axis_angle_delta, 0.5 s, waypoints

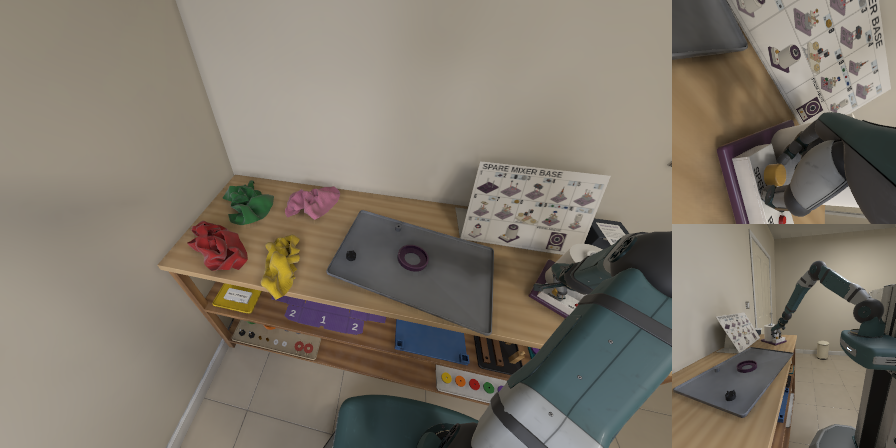R 568 -396 66, -6 -38 -92, 98 -18 1, 17, tips 15 24 124, 15 70 125, 7 43 71. Base. Camera 19 190 780, 69 15 -71, 21 -98 0

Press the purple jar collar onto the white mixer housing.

position: 0.0 0.0 2.0; rotation: 0.52 -0.55 0.65 0.1; gripper: 1.6; thumb: 0.0 0.1 0.0; index: 0.0 -0.1 0.0; middle: 0.0 0.1 0.3
base: 0.0 0.0 0.0
